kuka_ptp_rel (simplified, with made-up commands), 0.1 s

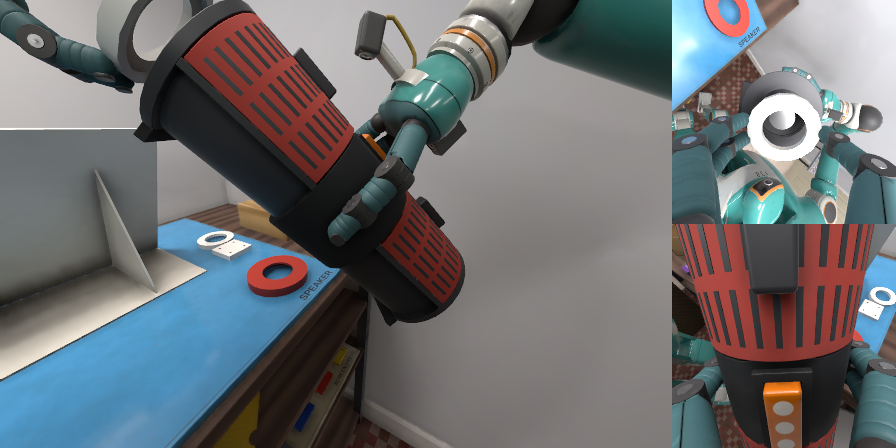R joints 57 52 -35 113 -83 72 -118, 412 -48 1008, -1 70 -72, 100 0 -1, 104, tips 0 -61 146, 12 60 147, -12 60 147. L joints 80 70 -44 112 120 -68 164, 407 76 1143, 1 -70 -71, 22 -70 68, 74, tips 0 47 146, 12 -45 147, -12 -44 147. Torso joints 482. Base. Head -9 23. Camera 200 -15 1074, 91 -15 -39, -16 -99 0

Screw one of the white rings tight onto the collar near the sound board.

R: GRIP(89.1)
L: PTP_REL {A1 -0.63, A2 -0.25, A3 -0.03, A4 -0.30, A5 -0.07, A6 0.47, A7 -0.53}
L: GRIP(59.1)
